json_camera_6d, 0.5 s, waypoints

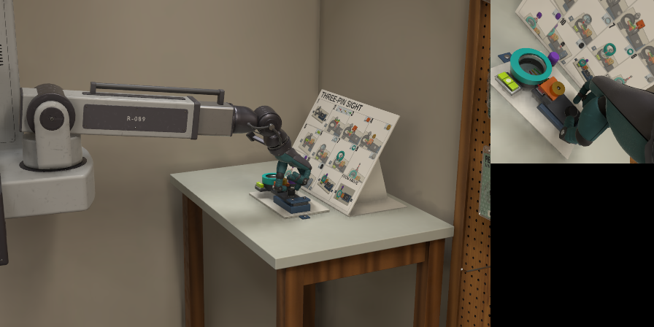R 126 79 2207, -7 98 16, 83 -4 56, 11, tips 17 25 104, 17 69 106, 7 33 73, -8 28 66, -17 31 57. Base. Camera 733, 0 -96 -28
{"arm": {"position": [0.126, 0.079, 2.207], "rotation": [-0.560, -0.172, 0.811, 0.826, -0.036, 0.563], "gripper": 0.011, "thumb": [0.017, 0.025, 0.104], "index": [0.017, 0.069, 0.106], "middle": [0.007, 0.033, 0.073], "ring": [-0.008, 0.028, 0.066], "little": [-0.017, 0.031, 0.057]}, "base": [0.000, 0.000, 0.000]}

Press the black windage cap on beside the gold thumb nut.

{"arm": {"position": [0.126, 0.073, 2.205], "rotation": [-0.559, -0.172, 0.811, 0.826, -0.037, 0.562], "gripper": 0.015, "thumb": [0.017, 0.023, 0.104], "index": [0.017, 0.072, 0.105], "middle": [0.006, 0.036, 0.086], "ring": [-0.009, 0.031, 0.077], "little": [-0.018, 0.032, 0.070]}, "base": [0.000, 0.000, 0.000]}
